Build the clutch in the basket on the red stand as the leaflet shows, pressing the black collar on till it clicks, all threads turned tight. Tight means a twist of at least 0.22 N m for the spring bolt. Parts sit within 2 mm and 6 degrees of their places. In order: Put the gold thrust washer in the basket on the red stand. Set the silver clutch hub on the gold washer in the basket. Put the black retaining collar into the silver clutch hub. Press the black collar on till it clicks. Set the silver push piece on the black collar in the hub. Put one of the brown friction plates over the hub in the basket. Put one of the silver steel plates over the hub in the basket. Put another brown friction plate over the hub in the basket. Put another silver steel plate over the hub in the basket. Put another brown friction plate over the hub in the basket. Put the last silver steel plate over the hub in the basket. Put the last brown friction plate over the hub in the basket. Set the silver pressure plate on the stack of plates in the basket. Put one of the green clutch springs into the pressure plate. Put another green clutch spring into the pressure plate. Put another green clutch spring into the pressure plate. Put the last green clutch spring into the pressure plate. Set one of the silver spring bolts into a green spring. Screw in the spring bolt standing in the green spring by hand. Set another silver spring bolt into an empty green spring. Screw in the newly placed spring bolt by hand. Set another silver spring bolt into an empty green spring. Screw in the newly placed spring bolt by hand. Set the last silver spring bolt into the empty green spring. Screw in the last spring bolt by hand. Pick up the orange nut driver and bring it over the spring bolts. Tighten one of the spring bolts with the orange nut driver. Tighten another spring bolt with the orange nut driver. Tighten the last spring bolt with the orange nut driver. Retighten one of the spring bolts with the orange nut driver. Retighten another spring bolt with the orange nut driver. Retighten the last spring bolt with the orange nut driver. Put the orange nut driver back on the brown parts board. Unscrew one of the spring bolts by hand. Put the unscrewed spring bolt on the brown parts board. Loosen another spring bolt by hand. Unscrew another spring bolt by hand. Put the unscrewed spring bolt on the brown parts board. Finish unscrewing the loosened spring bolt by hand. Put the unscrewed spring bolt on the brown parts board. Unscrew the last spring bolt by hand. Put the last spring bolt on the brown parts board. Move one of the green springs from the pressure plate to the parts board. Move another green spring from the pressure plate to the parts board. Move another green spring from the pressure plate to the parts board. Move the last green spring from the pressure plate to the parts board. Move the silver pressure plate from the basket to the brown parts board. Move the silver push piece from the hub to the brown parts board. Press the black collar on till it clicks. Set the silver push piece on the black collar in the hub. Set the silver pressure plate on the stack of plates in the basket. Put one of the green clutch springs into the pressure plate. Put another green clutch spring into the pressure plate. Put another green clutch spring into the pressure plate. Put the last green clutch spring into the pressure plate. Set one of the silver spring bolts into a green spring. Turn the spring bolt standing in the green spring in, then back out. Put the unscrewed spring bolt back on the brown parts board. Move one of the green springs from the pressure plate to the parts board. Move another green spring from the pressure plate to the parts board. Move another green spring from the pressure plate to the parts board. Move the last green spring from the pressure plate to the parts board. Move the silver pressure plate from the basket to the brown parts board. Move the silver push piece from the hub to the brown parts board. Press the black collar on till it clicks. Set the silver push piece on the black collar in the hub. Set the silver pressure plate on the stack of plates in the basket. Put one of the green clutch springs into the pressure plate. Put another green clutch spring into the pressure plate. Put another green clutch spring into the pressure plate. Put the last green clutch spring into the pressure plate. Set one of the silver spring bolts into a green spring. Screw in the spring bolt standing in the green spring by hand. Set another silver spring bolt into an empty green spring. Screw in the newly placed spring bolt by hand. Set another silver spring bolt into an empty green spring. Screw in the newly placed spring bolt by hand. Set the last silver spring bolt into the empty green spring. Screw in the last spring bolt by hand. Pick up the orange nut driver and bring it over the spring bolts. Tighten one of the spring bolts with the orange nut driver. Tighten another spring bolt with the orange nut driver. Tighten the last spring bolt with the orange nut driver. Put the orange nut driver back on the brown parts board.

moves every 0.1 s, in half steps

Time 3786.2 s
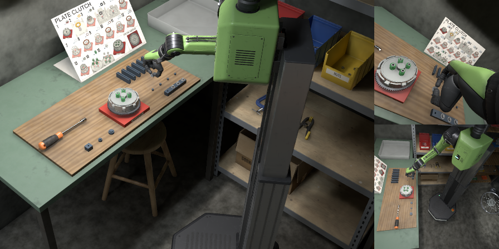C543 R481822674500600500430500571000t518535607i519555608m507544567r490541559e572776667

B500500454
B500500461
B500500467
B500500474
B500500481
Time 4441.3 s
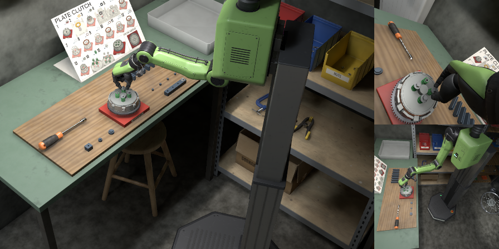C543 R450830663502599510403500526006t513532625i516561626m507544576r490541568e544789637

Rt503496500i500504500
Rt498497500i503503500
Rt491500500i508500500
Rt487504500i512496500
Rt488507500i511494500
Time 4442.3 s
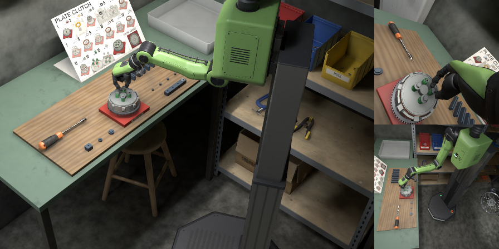C543 R450830663502599510403500526000t504538624i527555625m507544576r490541568e544789637

Rt506502500i497497499
Rt506502500i496498499
Rt508501500i495498499
Rt509501499i495498498
Rt510502499i495497498
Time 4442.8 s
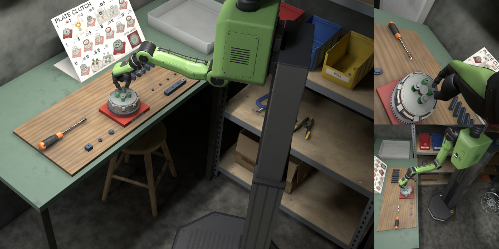C543 R450830663502599510403500526002t507535625i521559626m507544576r490541568e544789637

Rt509503499i495496498
Rt509504499
Rt506499500i498500500
Rt504497500i499503500
Rt503496500i499505500
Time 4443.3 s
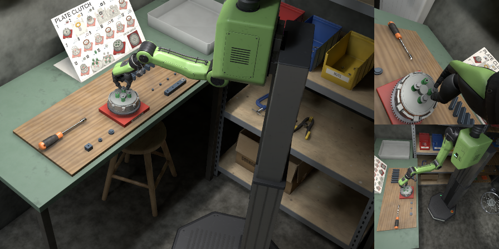C543 R450830663502599510403500526007t514530625i515561626m507544576r490541568e544789637

Rt500497500i501504500
Rt494499500i506502500
Rt488503500i511497500
R500500500t487506500i512494500
Rt492507500i508493500
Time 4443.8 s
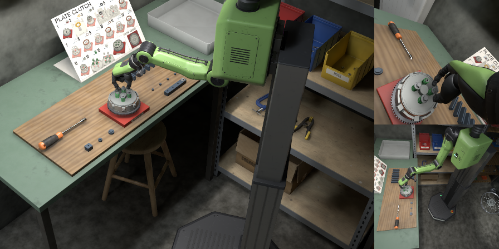C543 R450830663502599510403500526008t504530625i526562626m507544576r490541568e544789637

Rt499507499i502493499
Rt504508500i497493499
Rt506507500i495493499
Rt505504500i496496499
Rt506503500i497497499
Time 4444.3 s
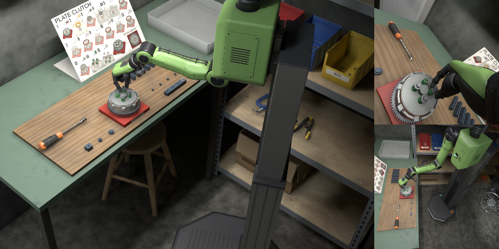C543 R450830663502599510403500526000t504537625i526556626m507544576r490541568e544789637

Rt506502499i496497498
Rt507502499i496498498
Rt508502499i495498498
Rt509502499i495497499
Rt510503499i495496499
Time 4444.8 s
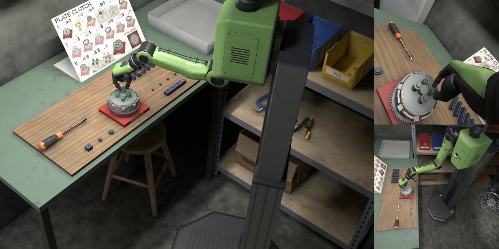C543 R450830663502599510403500526003t508534625i520559626m507544576r490541568e544789637

Rt509504499i496495499
Rt508505499
Rt505499500i499501500
Rt503496500i499504500
Ri500504499
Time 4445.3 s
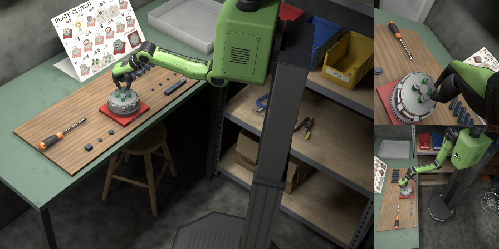C543 R450830663502599510403500526008t515530625i515562626m507544576r490541568e544789637

Rt496498499i503503499
Rt490501500i509499500
Rt487505500i513496500
Rt489507500i511494500
Rt496507500i504493500
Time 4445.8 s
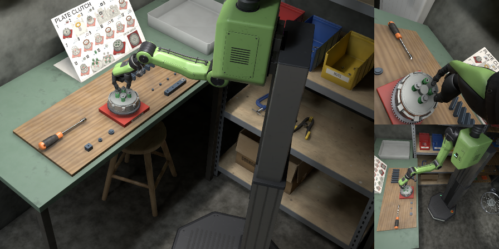C543 R450831663502599510403500526005t503532625i528561625m507544576r490541568e544789637

Rt502507499i498493499
Rt506507500i495493499
Rt506504500
Ri497497499
Rt506502499i497497498
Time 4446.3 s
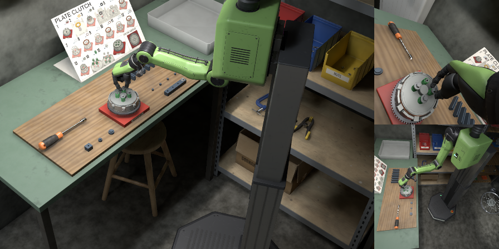C543 R450830663502599510403500526000t504537625i526556626m507544576r490541568e544789637

Rt507502499i496497498
Rt508501499i495498498
Rt509502500i495497499
Rt510502499i495497498
Ri495496499
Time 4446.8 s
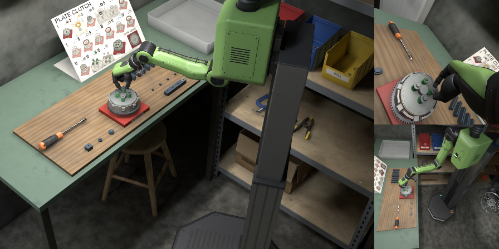C543 R450830663502599510403500526004t510533625i518560626m507544576r490541568e544789637

Rt509504499
Rt505499500i498500500
Rt504497500i499503500
Rt503496500i500504500
Rt499497500i502503500
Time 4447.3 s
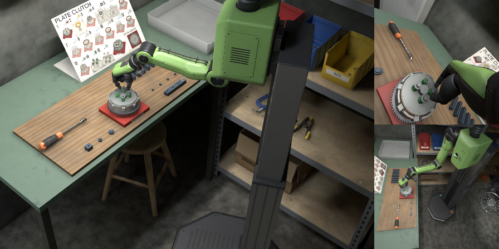C543 R450831663502599510403500526010t516529625i515563626m507544576r490541568e544789637

Rt492500500i507501500
Rt487504500i511497500
Rt487507500i512494500
Rt493507500i507493499
Rt500507500i501493499
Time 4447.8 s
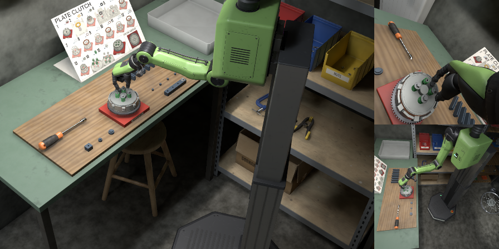C543 R450831663502599510403500526002t501534625i529558625m507544576r490541568e544789637

Rt505507499i496493498
Rt506506499i495494499
Rt505503499i496497499
Rt506502500
Ri497497499
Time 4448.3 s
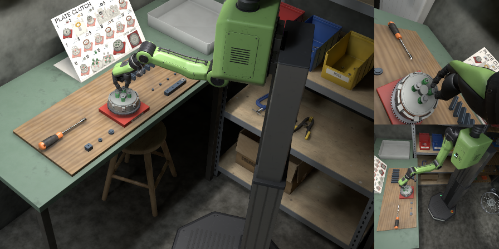C543 R450830663502599510403500526000t504537624i525556626m507544576r490541568e544789637

Rt508501500i496498499
Rt509501499i495498498
R500502500t510502499i495497498
Rt510503499i495496498
Rt509504499i496496499
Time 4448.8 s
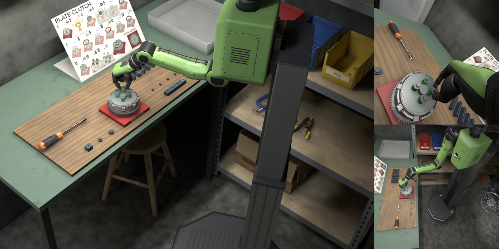C543 R450831663502599510403500526004t511532625i518560625m507544576r490541568e544789637

hold
Rt504498500i498502500
Rt503496500i499504500
Rt501496500i500504500
Rt496498500i505502500
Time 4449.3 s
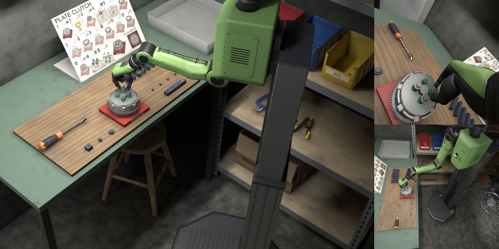C543 R450831663502599510403500526011t515528625i515564626m507544576r490541568e544789637

Rt489502500i510499500
Rt487506500i513495500
Rt490508500i509493500
Rt497507500i503493499
Rt503507500i497493499
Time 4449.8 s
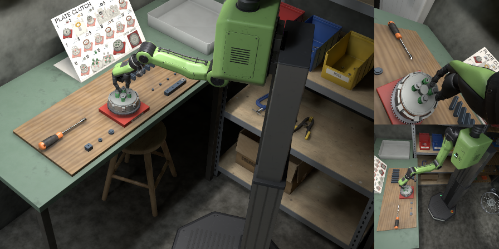C543 R450831663502599510403500526000t501535625i529556625m507544576r490541568e544789637

Rt506507499i495493498
Rt506504499i496496499
Ri497497499
Rt506502500i497497499
Rt507502500i496498499
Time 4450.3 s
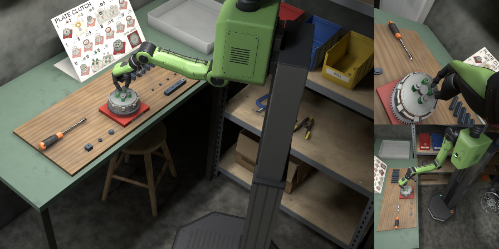C543 R450831663502599510403500526000t504537625i524557626m507544576r490541568e544789637

Rt508501499i495498498
Rt510502499i495497498
Rt510503499i495497498
Rt509504499i496496498
Rt508505499i497495499
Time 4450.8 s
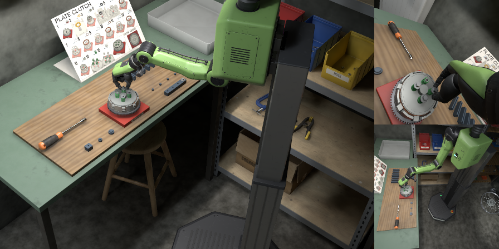C543 R450831663502599510403500526005t512532625i516560625m507544576r490541568e544789637

Rt505499500i498501500
Rt504497500i499504500
Rt502496500i499505500
Rt498498500i503503500
Rt491500500i508500500
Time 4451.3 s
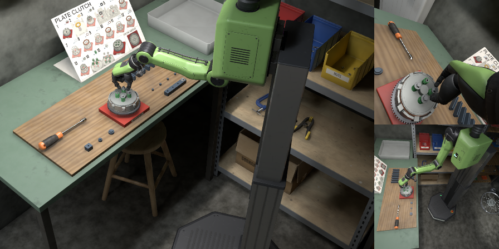C543 R450831663502599510403500526011t514528625i517565626m507544576r490541568e544789637

Rt487504500i512496500
Rt488507500i511494500
Rt495508500i506493500
Rt501508499i499493499
Rt506508499i496493498
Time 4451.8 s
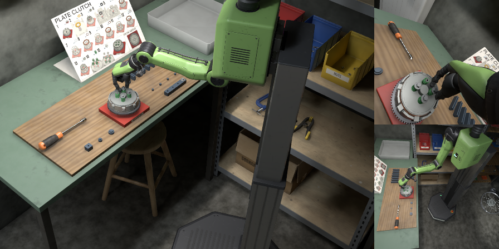C543 R450831663502599510403500526000t503537625i528556625m507544576r490541568e544789637

Rt506504500i496495499
Ri497496499
Rt506502500i497497499
Rt506502499i496497498
Rt508501499i495498498
Rt509502499i495498498
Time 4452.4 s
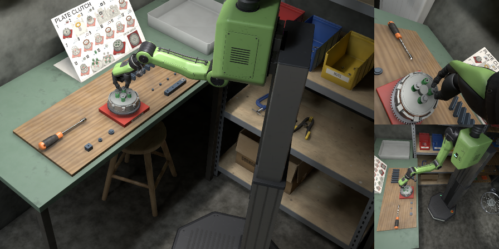C543 R450831663502599510403500526000t505536625i523558625m507544576r490541568e544789637

Rt510502499i495497499
Rt509503499i495496499
Rt509504499
Rt506500500i498500500
Rt504498500i499503500
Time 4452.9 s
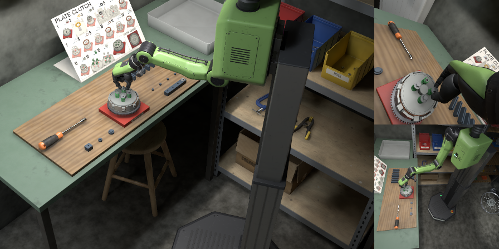C543 R450831663502599510403500526006t513531625i516560626m507544576r490541568e544789637

Rt503496500i500505500
Rt500497500i501504500
Rt494499500i506501500
Rt488503500i511497500
R500500500t487507500i512494500
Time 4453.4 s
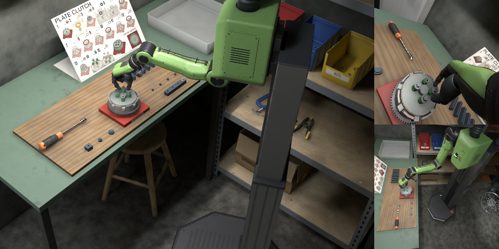C543 R450831663502599510403500526011t510528625i522564626m507544576r490541568e544789637

Rt492508499i508493499
Rt498507499i501493499
Rt504507500i497493499
Rt505506500i495494499
Rt506503500
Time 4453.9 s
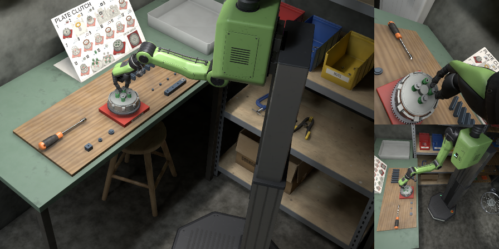C543 R450831663502599510403500526000t503537625i527555626m507544576r490541568e544789637

Ri497497499
Rt507502500i497497499
Rt507502499i496498498
Rt509501499i495498498
Rt509502499i494497498
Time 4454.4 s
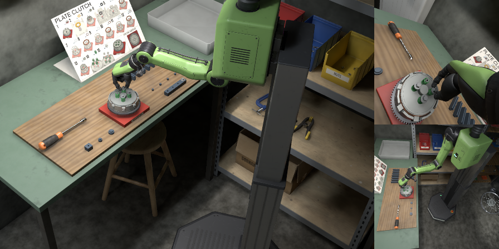C543 R450831663502599510403500526001t506535624i522558626m507544576r490541568e544789637

Rt510503499i495497498
Rt509504499i496496499
Rt508505499
Rt505499500i499501500
Rt503496500i499504500
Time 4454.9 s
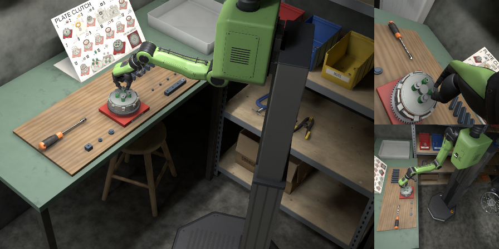C543 R450831663502599510403500526006t514531625i516561626m507544576r490541568e544789637

Rt502496500
Rt497498500i504503500
Rt490501500i509499500
Rt487505500i513495500
R500500500t488507500i510494500
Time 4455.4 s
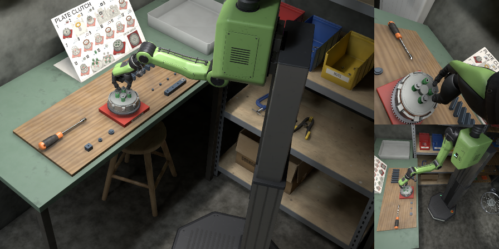C543 R450831663502599510403500526009t506529625i524563626m507544576r490541568e544789637

Rt496507500i504494499
Rt502508500i498493499
Rt506508499i495493498
Rt506504499i496495499
hold
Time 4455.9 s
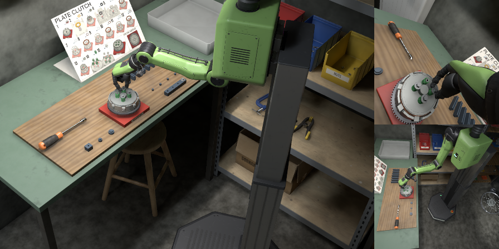C543 R450831663502599510403500526000t503538625i526556625m507544576r490541568e544789637

Rt506502500i497497499
Rt507502500
Ri496498499
Rt508502499i495497498
Rt509502499i495497498
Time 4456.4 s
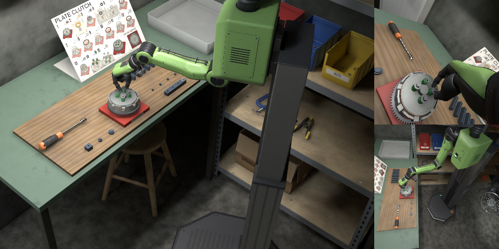C543 R450831663502599510403500526001t506535625i522558626m507544576r490541568e544789637

Rt509503499i496496498
Rt508504499
Rt504499500i498501500
Rt503497500i500503500
Rt502496500i500505500
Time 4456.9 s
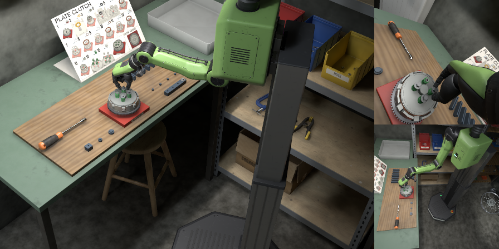C543 R450831663502599510403500526007t512531625i517561626m507544576r490541568e544789637

Rt499497500i503503500
Rt494500500i506500500
Rt490504500i510496500
Rt490507500i510494500
Rt494507500i505494500
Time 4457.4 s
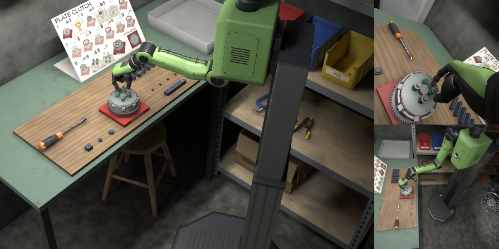C543 R450831663502599510403500526006t503531625i528561626m507544576r490541568e544789637

Rt500507500i499494499
Rt505507499i496493498
Rt506506499i495494498
Rt506503500
Ri497497499
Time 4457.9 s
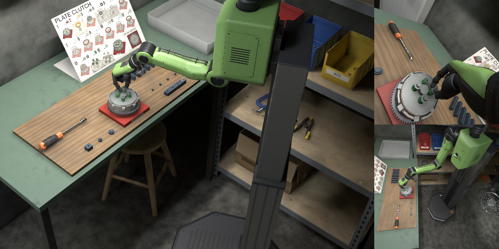C543 R450831663502599510403500526000t503537625i526556625m507544576r490541568e544789637

hold
Rt505503500
Ri498497499
Rt506503499
Ri498497499
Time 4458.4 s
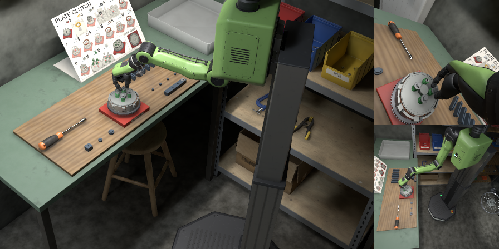C543 R450831663502599510403500526000t504536625i524557626m507544576r490541568e544789637

hold
Rt505503500
Rt500498500i501501500
Rt498496500i502504500
Ri503503500
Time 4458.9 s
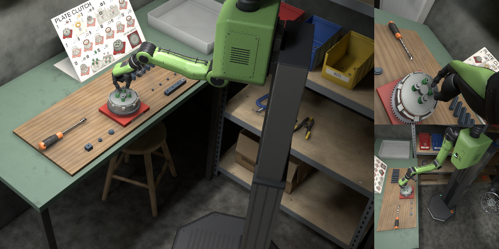C543 R450831663502599510403500526003t505533625i525559626m507544576r490541568e544789637

Rt498499500i503501500
Rt497501500i503499500
Rt497503500i503498500
Rt498504500i501497499
Rt501504500i499496499
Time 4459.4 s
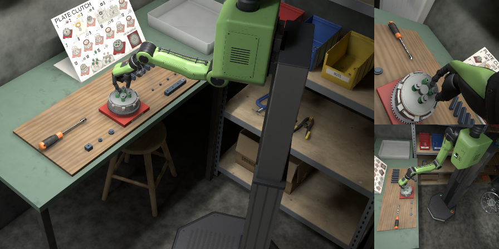C543 R450831663502599510403500526002t501534625i529559626m507544576r490541568e544789637

Rt505506500i497494499
Rt506506500i495494499
Rt506504500
hold
Ri499496499
Rt505503500i499496499
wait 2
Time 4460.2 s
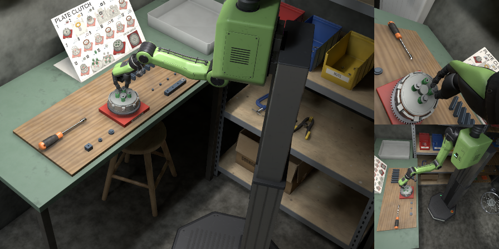C543 R450831663502599510403500526000t504537625i526556626m507544576r490541568e544789637

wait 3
Rt503503499
Rt501500500i500499499
Rt498497500i503502499
Rt498496500i503503499
Rt501495500i500505500
R500500500t506494500i494506500
Rt510494500i490506500
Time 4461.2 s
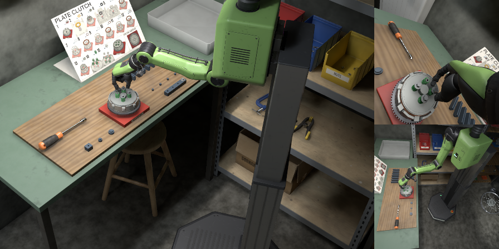C543 R450831663502599510403500526006t504532625i526561625m507544576r490541568e544789637

Rt510495500i490504500
Rt500501500i500500501
Rt503500500i497501501m499499498r500499499
Ri497501500r500499498
Rt504507500i495497500
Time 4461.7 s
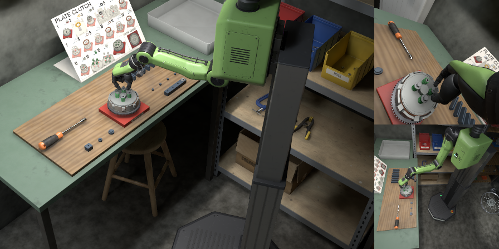C543 R450831663502599510403500526010t513529625i517565626m506544575r490541567e544789637

Ri499495500
Rt501502500i500494500
Rt501500499i501495499
Rt501508498i501494498m500500499r500500499
Rm500500497r500500497
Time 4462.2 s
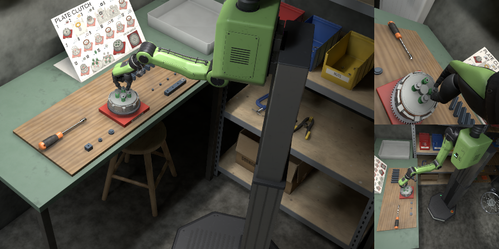C543 R450831663502599510403500526006t515531625i516561626m506543574r490540566e544789637

Rt501509498
Rm500500497r500500497
Rm500500497r500501498
Rr500501498
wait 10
Rt500501499i500499499m500500501r500500501
Rt500496500i500504500m500500503r500500502
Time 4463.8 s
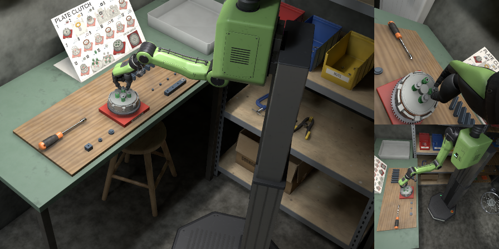C543 R450831663502599510403500526005t514532625i516562626m506544570r490541561e544789637

Rt499496500i502504500r500500503
Rt494498500i506503500m500500503r500500503
Rt489502500i510498500m500500502
Rt487506500i511494500m500501502r500500502
Rt492507500i508493500m500501502
